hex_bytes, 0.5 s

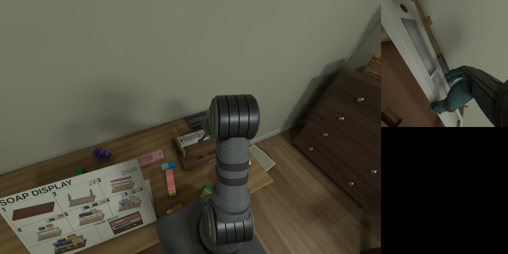R 95 642 539, 32 94 15, -42 0 91, 51, tips 13 7 105, 20 71 105, 6 71 105. Base. Camera 735, 0 74 67, 100 0 0

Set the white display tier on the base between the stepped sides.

84480289E7F37D48068E0800800800800800800800800800800800800
